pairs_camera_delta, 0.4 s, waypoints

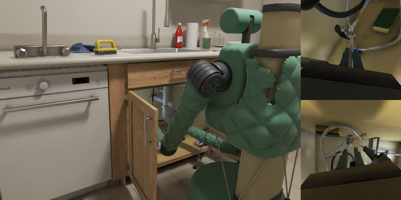R 179 274 1981, -59 16 79, -67 45 -59, 20. L 12 258 2039, 8 36 93, 69 66 -31, 12. Base. Camera 906, 1 -96 -28

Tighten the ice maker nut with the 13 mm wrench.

R: position x=+0 y=+0 z=+0 | L: position x=+0 y=-1 z=+6 rotation rx=+0.0 ry=+0.3 rz=+0.0 grip=-12 | base forward=+0 left=+0 turn_left=+0.0
